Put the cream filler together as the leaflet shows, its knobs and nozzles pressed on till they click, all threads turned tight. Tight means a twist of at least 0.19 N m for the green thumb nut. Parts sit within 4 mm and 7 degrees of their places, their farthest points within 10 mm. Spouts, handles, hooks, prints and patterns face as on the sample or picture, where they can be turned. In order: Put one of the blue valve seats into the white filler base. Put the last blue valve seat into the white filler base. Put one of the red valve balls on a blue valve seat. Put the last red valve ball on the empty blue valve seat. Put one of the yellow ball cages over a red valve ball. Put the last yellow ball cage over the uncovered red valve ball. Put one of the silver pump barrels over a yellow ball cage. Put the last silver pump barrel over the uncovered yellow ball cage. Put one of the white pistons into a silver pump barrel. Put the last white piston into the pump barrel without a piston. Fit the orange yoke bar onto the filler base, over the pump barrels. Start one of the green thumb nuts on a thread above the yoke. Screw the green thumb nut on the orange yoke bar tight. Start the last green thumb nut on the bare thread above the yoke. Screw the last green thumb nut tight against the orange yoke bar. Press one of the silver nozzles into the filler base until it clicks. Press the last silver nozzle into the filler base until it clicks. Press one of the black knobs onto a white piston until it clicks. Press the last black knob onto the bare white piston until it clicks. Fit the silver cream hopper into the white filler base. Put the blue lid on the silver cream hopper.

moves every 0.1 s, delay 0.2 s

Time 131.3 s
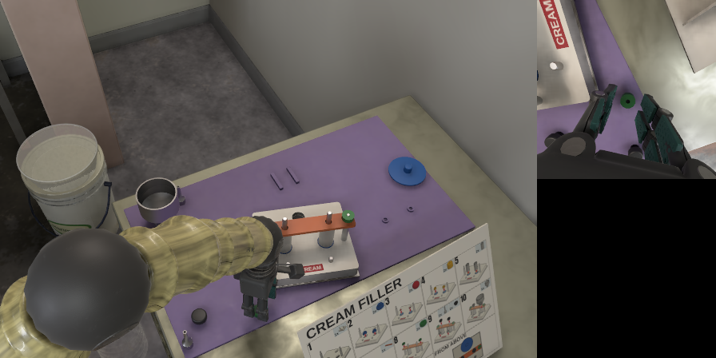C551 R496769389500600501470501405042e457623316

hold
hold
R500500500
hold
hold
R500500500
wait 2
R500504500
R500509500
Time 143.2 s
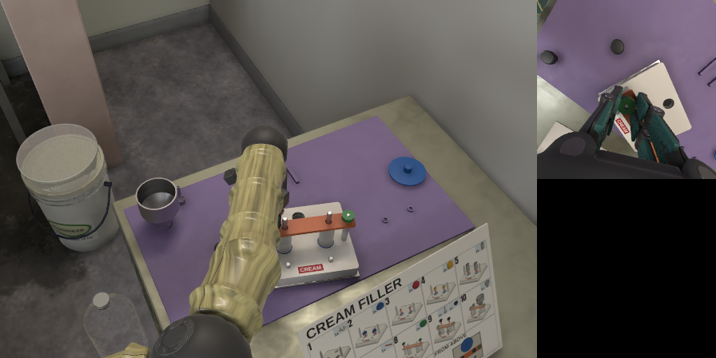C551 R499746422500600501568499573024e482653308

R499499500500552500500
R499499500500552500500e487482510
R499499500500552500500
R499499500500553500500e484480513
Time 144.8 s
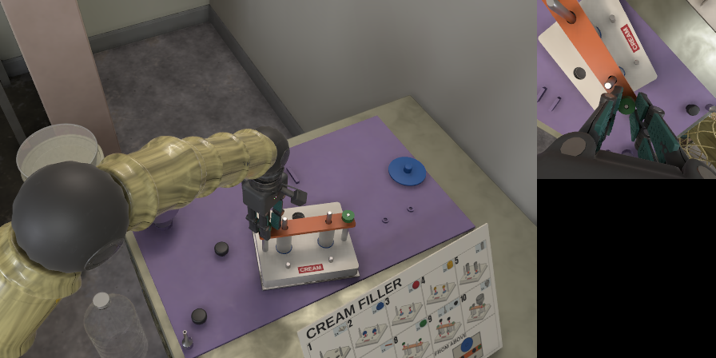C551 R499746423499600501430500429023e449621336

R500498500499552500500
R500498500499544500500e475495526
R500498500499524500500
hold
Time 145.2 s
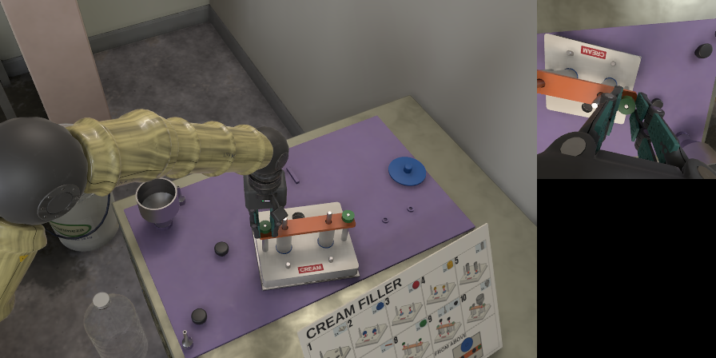C551 R499746423500600501400500498023e437617348

hold
R500498499499499500511
hold
hold
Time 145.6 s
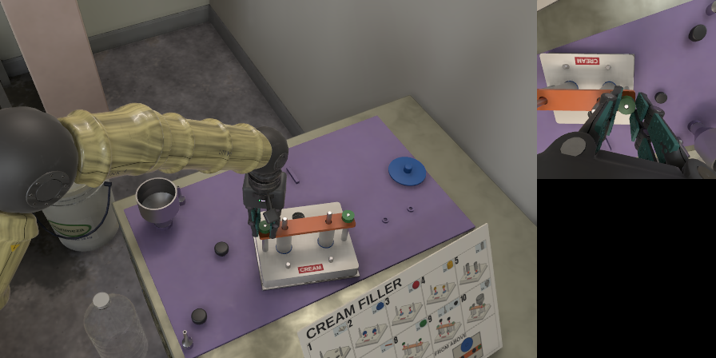C551 R499746423500600501401500511023e433616351

R500500500
R500500501
R499490500500495500500
R499477500500487500500
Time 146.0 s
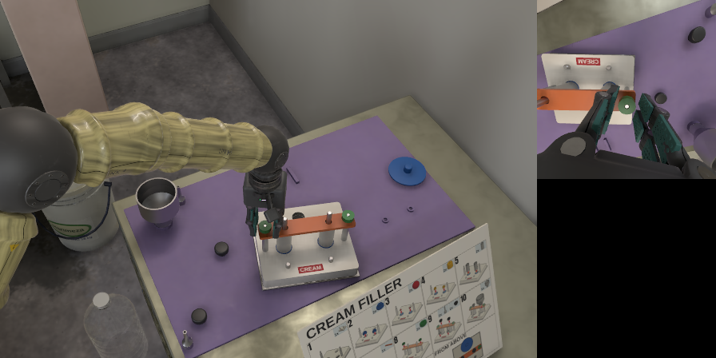C551 R499746423500600501401500510035e433616351

R499479500500471500500e511496476
R500491500500455500500e525503471
R501501500500447500500e531509470
R500501500500446500500
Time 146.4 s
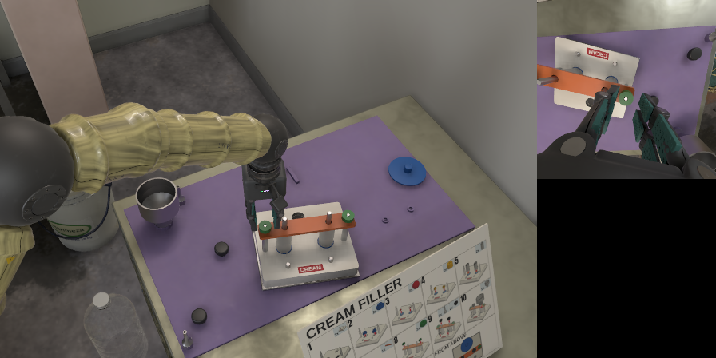C551 R499739423500600501402500479035e435614346

R499499501500445500500e531514471
R499499501500445500500
R500501500500446500500e531518474
R500501500500446500500
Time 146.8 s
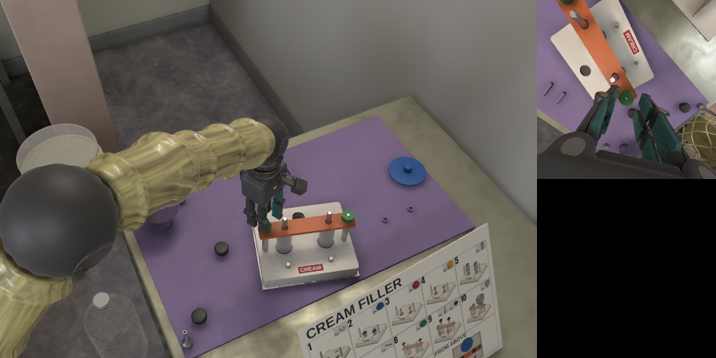C551 R499739423500600501449501414035e448619333

R500499500500446500500e528521477
R499499500500446500500
R499500500500445501500
R499500500500445500500e524523483
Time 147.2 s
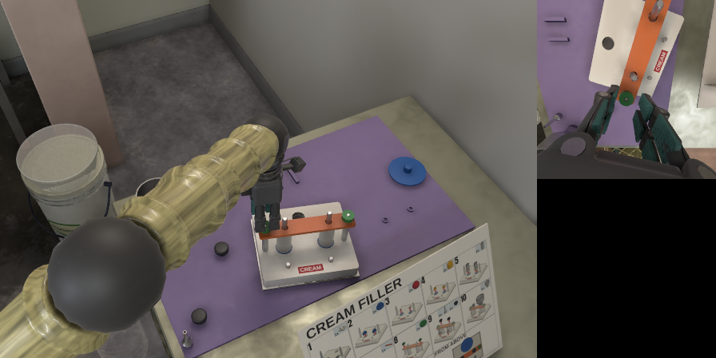C551 R499739422500600501528501404035e460627322

R499501501500445500500
R500500500500446500500e520523487
R500500500500445500500
R499500500500445500500e517521489
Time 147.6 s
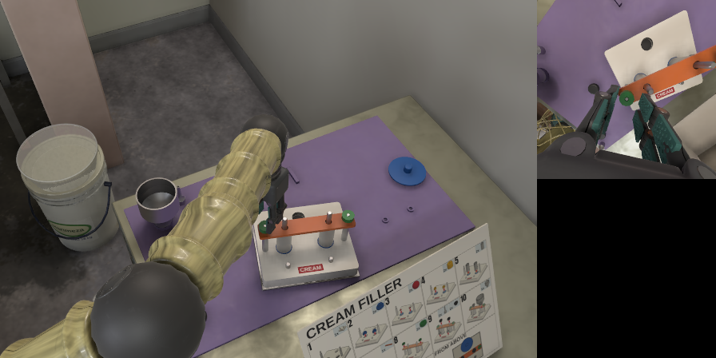C551 R499739422500600501590500456035e470636315

R499500500500446500500
R500500500500446500500e514520491
R499500501500445500500
R500500500500445500500e512520493
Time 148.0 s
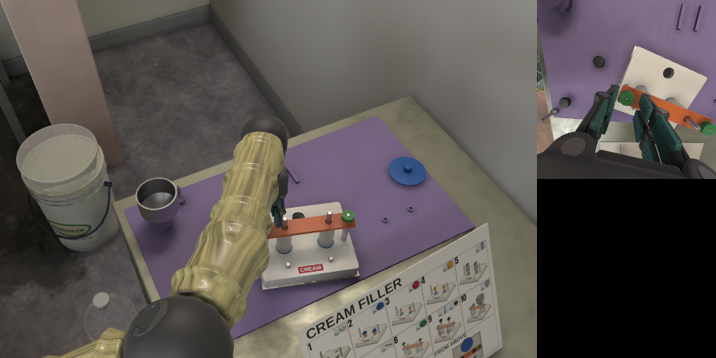C551 R499739422500600501594500535035e477645309

R499500500500447500500
R500500500500448500500e510517494
R499500501500448500500
R500500500500448500500e509516496
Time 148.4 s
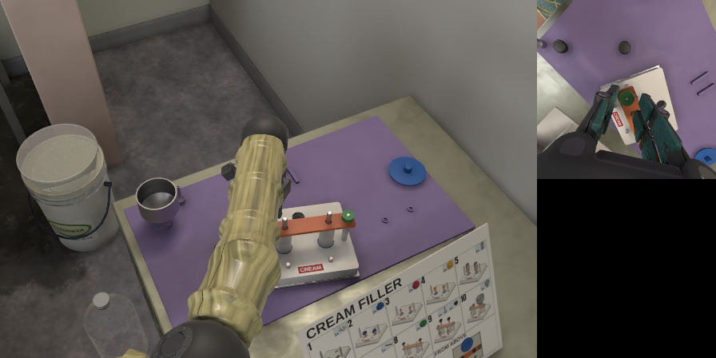C551 R499739422500600501539500592035e482653306

R500500500500448500500
R499500500500448500500e507515497
R499505501500458500500
R499514500500476500500
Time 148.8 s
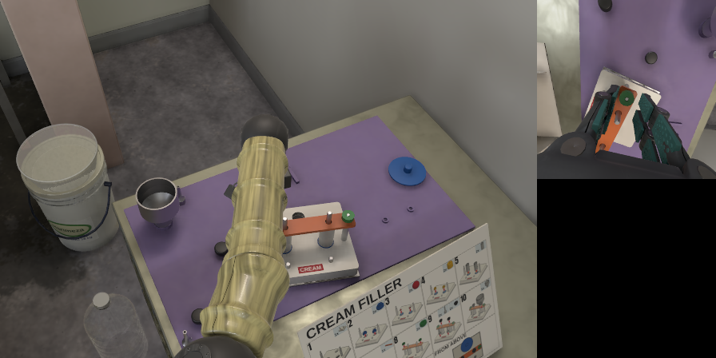C551 R500739422500600501462500592035e486660304

R500518500500491500500
R500514500500498500500
R499507501
hold
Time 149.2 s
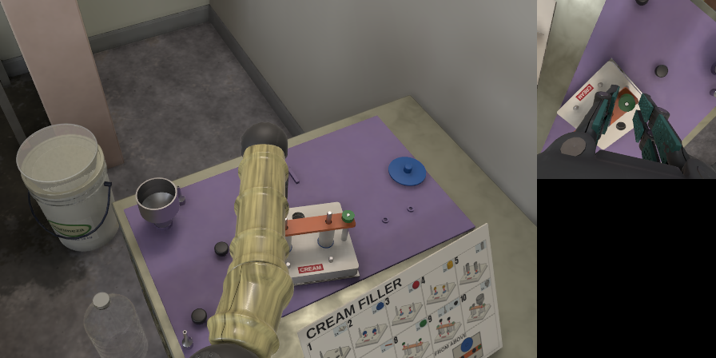C551 R500744422500600500435500576035e488665304

R499500500
R499500500500500500465
hold
hold
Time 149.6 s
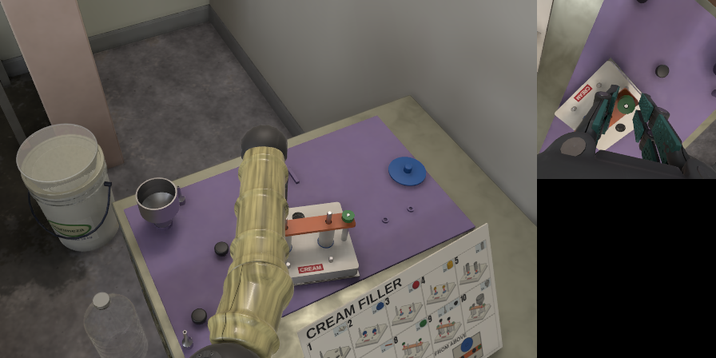C551 R500746422500600501435500576034e488665305

hold
R499499500500503500500
R499499500500522500500e499498500
R499500500500542500500
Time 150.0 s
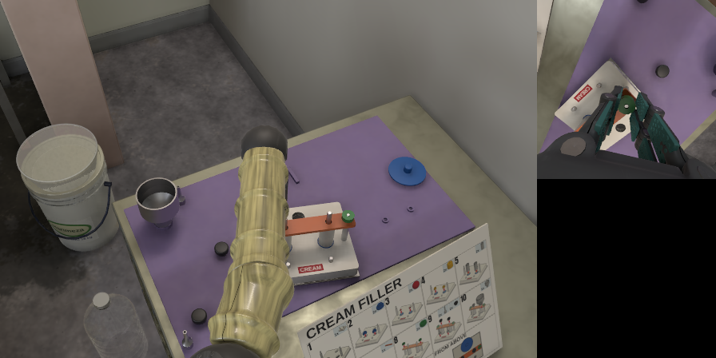C551 R500746422500600501435500576024e488665305

R499500500500551500500e495488503
R499500500500552500500
R499500500500552500500e493486504
R499500500500553500500
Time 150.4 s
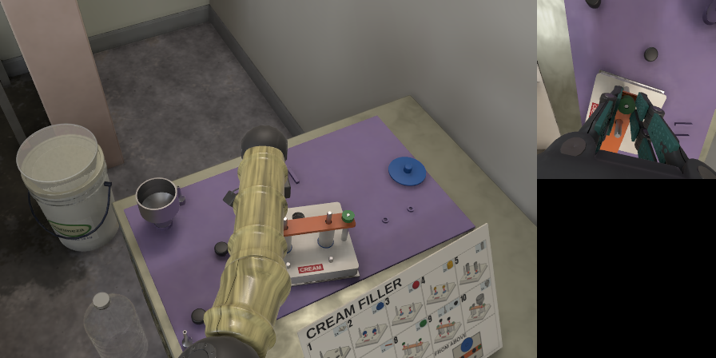C551 R500746422500600500490500600024e487662305

R499500500500553500500e492485505
R499500500500552500500
R499500500500552500500e490483506
R499500500500552500500
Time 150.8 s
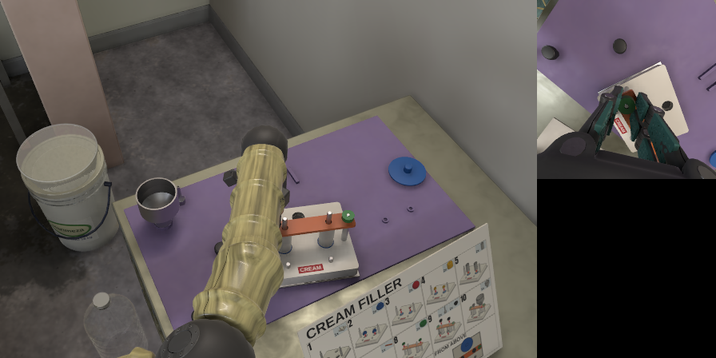C551 R500746422500600500564500577024e483655308

R499500500500553500500e488483508
R499500500500553500500
R499500500500553500500e487481510
R499500500500552500500
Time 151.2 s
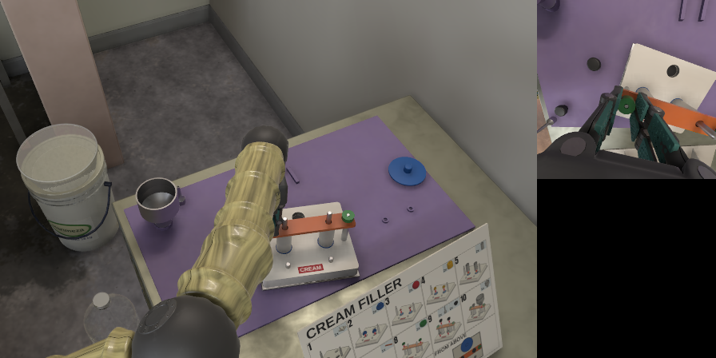C551 R499746422500600501600500509024e479648311

R499500500500552500500e484481512
R499500500500552500500
R500500500500552500500e482480515
R500500500499553500500
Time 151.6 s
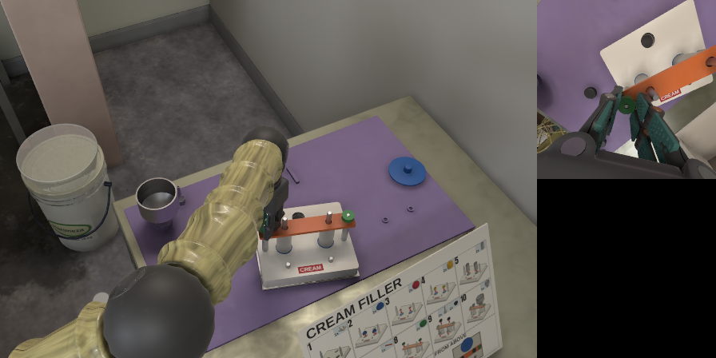C551 R499746422500600501576501435024e472639316

R500500500499553500500e479480519
R500499500499553500500
R500499500499552500500e475482522
R500499500499552500500
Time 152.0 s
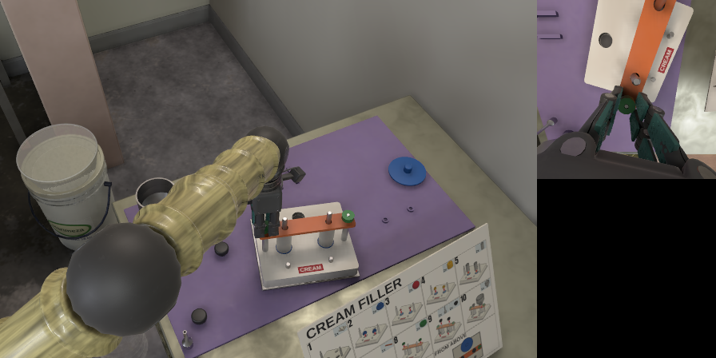C551 R499746423500600501507501400024e464630323

R500499500499552500500e473483525
R500499500499552499500
R500499500499552499500e471486528
R500499500499553500500
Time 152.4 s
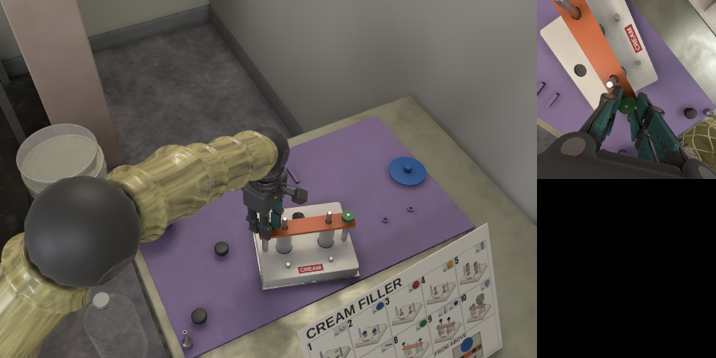C551 R499746423499600501435501424024e453623333

R500499499499553500500
R500499499499549500500e471493529
R500499500499530500500
R500499500499510500500
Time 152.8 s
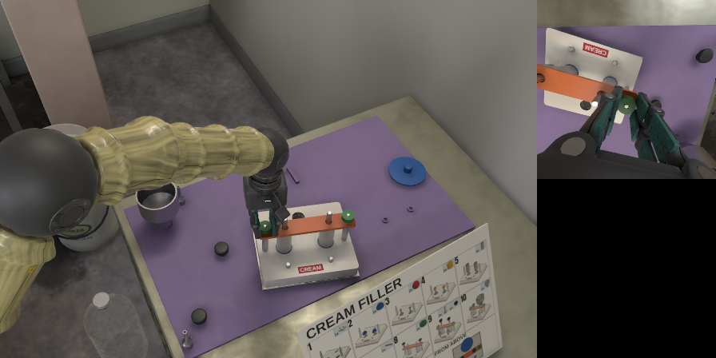C551 R499746423500600502400500493024e440617345

hold
hold
R500499499499500500511
hold
hold
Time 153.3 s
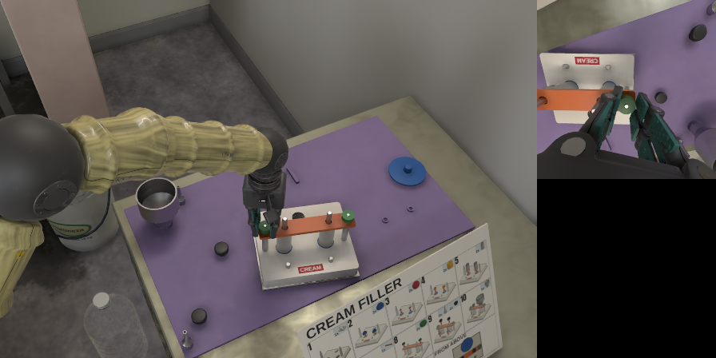C551 R499746423500600502401500511024e436617349

R500499500499499500500
hold
R500500500
R500493500499496500500
R500479500500490500500
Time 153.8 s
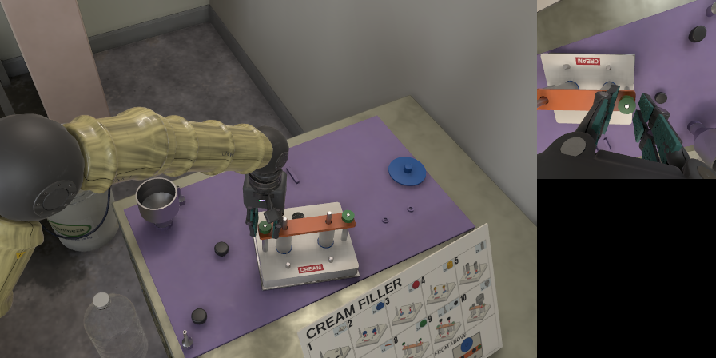C551 R499746423500600501401500510035e436617349

R499477500500478500500e507495478
R499487500500462500500e520502472
R500498500500452500500e528508472
R501501500500449500500
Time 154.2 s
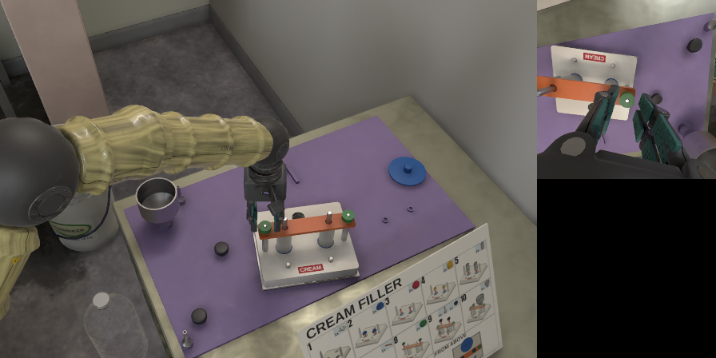C551 R499740423500600501400500493035e436615344

R499500500500448500500e530513473
R499499501500448500500
R500500501500449501500e529517476
R500501500500449501500
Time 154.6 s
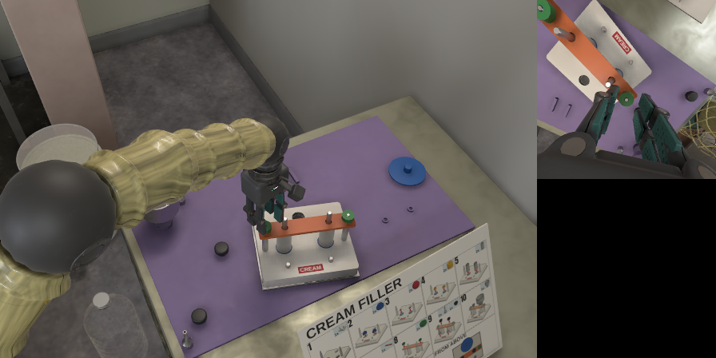C551 R499739423500600501432501427035e448619332

R500500500500448500500e526519478
R499500500500448500500
R499500500500449500500e523521481
R499500501500449500500
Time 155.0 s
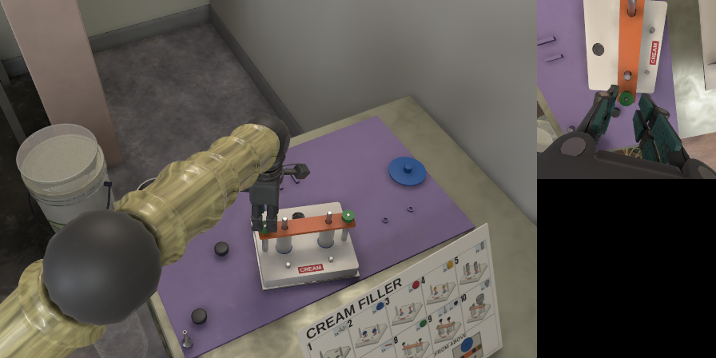C551 R499739423500600501503501400035e460627322

R499500500500449500500e520521485
R499499500500449500500
R499500500500448500500e518521487
R500500501500448500500
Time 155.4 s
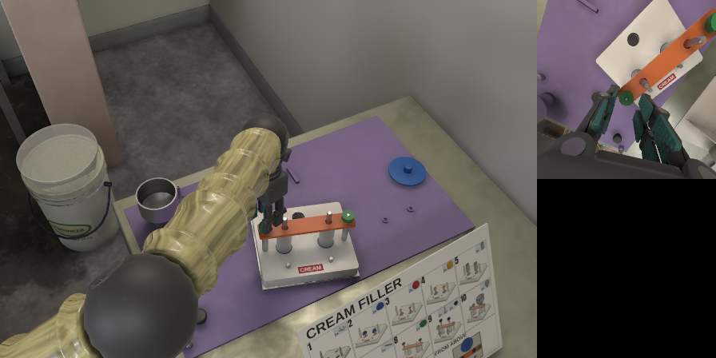C551 R499739422500600501572500431035e469635315

R500501500500448500500e516521490
R499500500500448500500
R499505500500459500500
R499515500500477500500e509515499
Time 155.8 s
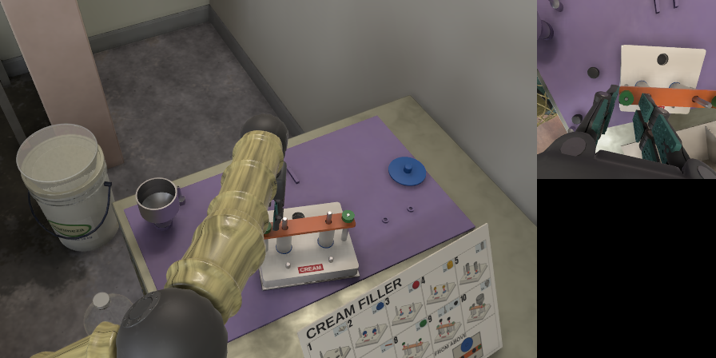C551 R499739422500600501600500502035e476644310

R499519501500490500500
R500515501
R500507500
hold
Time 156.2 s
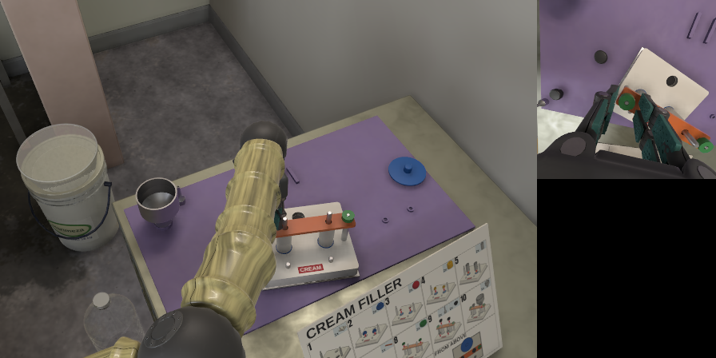C551 R499744422500600501591500542035e480650309

hold
R499500500500500500465
hold
hold
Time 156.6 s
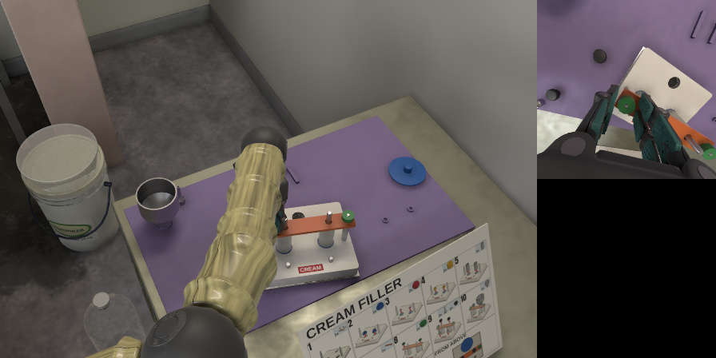C551 R499746422500600501591500542035e481651309

hold
R499499500500504500500
R499499500500522500500
R499499500500541500500e491486507
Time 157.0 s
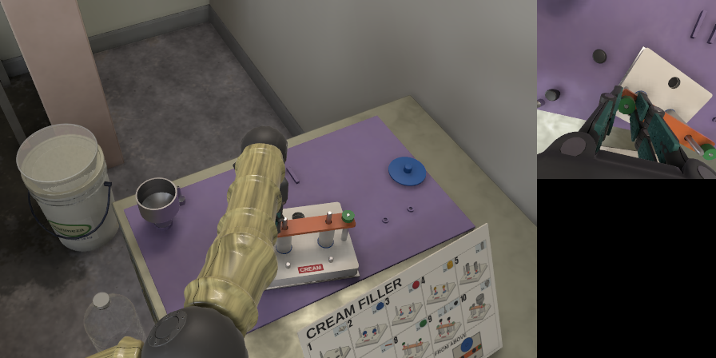C551 R499746422500600501591500542024e481651309

R499499500500551500500
R499499500500553500500e487482510
R499499500500552500500
R499499500500552500500e484480513
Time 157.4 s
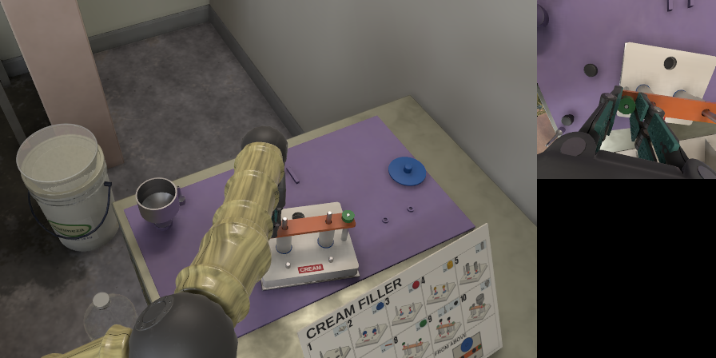C551 R499746422500600501600500492024e477645312

R500499500500553500500
R500499500500553500500e481480516
R500499500500553500500
R500499500500552500500e479480518
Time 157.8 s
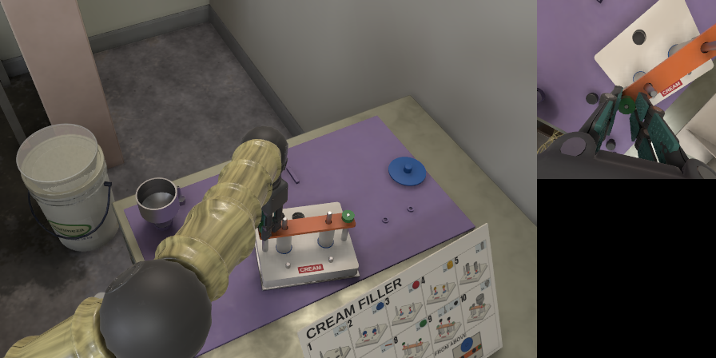C551 R499746422500600501564501424024e470637317

R500499500500553500500
R500499500500553500500e476482521
R500499500500552500500
R500499500500552500500e473484524
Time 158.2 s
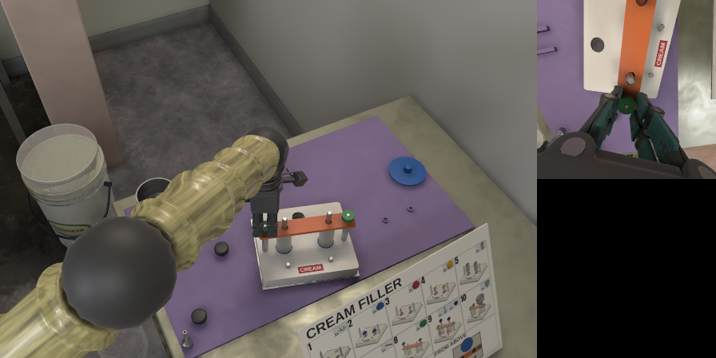C551 R499746423500600501490501400024e461628326

R500499500500552500500
R500499500500549499500e473487525
R500499500499531499500
hold
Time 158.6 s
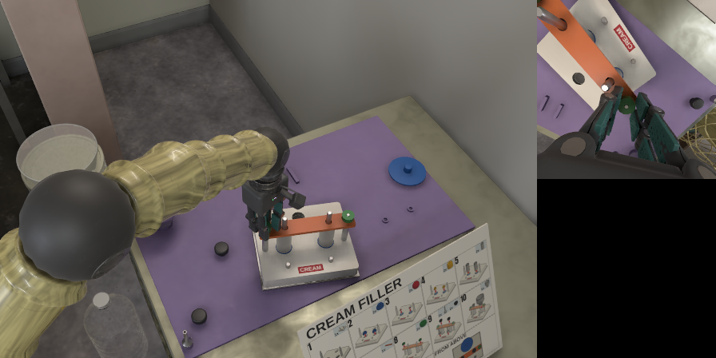C551 R499746423499600501423500436024e450621336

hold
R500499500500501500500
R500499500500503500500
R500499500500516500500
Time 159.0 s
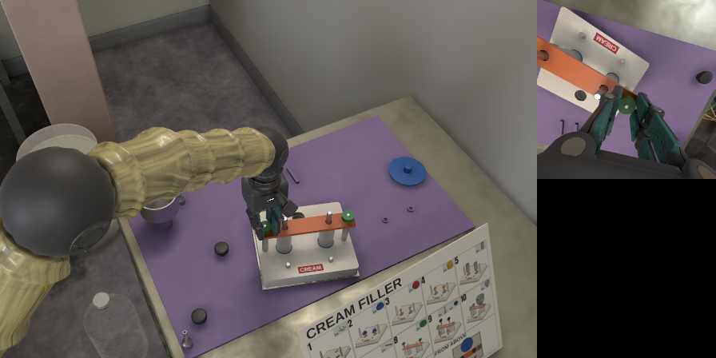C551 R499746423500600501409500459024e445619340

R500499500500528500500
R500499500500522500500
hold
hold
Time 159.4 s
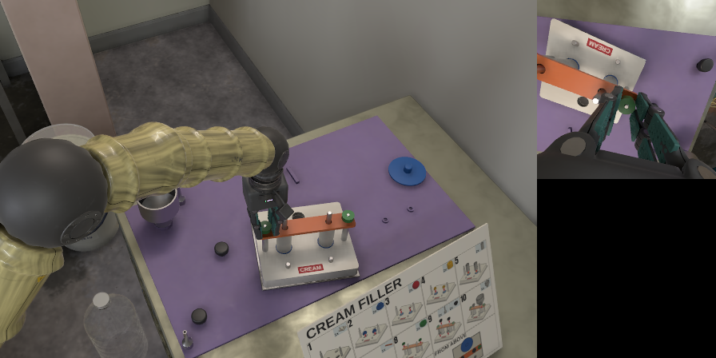C551 R499747423499600501402500478024e442618343

R500499500500502500511
hold
hold
hold
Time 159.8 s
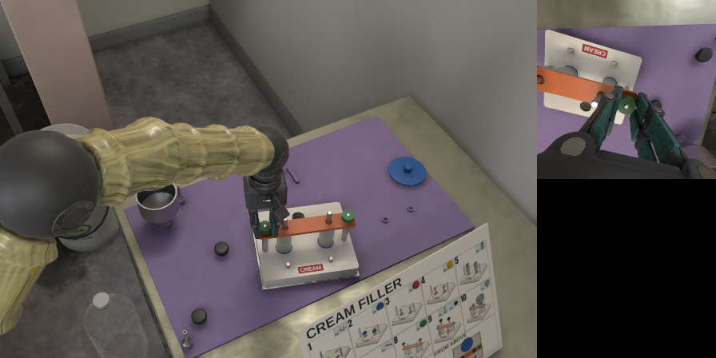C551 R499747423499600501401500485024e441618344

R500499499
R499493498e499497496
R496487496e496493491
R489482486e489486484
